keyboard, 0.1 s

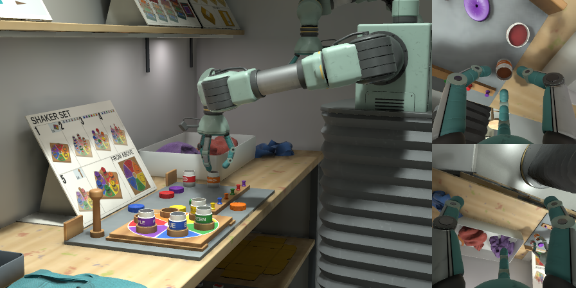R 303 142 2094, 0 100 0, -50 0 -87, 142, tips 0 -82 147, 71 41 147, -71 41 147. L -7 368 1853, 0 100 0, -61 0 79, 52, tips 0 34 146, 29 -17 147, -29 -17 147. Base. Camera 447, 0 16 99, 100 0 0

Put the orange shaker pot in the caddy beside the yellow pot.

L> f8
